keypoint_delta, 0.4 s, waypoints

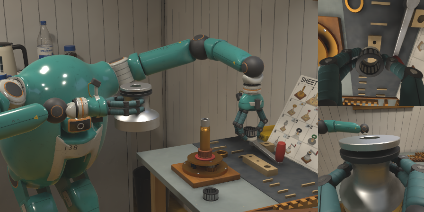R -77 377 1422, 94 1 35, 35 -1 -94, 64, tips 0 -41 145, 12 40 146, -12 40 146. L 302 547 1616, 0 100 1, 92 0 39, 36, tips 0 27 145, 12 -26 146, -12 -27 146. Base. Camera 659, 0 26 96, 100 2 0

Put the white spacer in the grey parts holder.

R500497499504500488495500516t500535490i500471494m500471494 L511562506488500494516500506t500487496i500510497m500511497 B500500501
